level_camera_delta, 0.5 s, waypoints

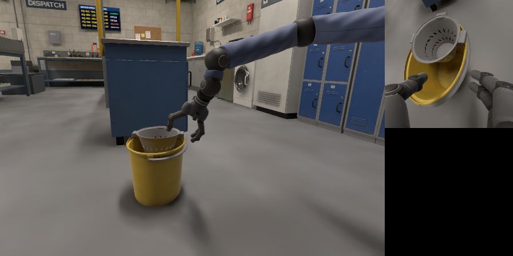R -42 276 965, -42 81 41, 91 38 19, 96, tips 0 -60 176, 15 58 178, -15 58 178. Camera 606, 0 26 97, 100 -1 0

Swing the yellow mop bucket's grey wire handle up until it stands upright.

R498503506500500500501t500500500i500501500m500501500
